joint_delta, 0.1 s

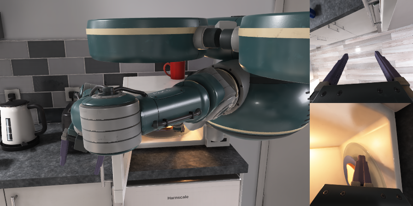R joints 37 11 -21 49 -33 -74 -2, 468 -382 977, 31 -74 -59, -22 55 -81, 0. L joints 40 92 -45 130 74 -62 169, 331 305 1124, 44 -8 -89, -73 -61 -31, 80. Torso joints 722. Camera -242 681 1479, 62 -74 -27, -77 -64 -1

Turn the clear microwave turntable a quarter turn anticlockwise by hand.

R538492505415493516533500 L500503500501502501499500
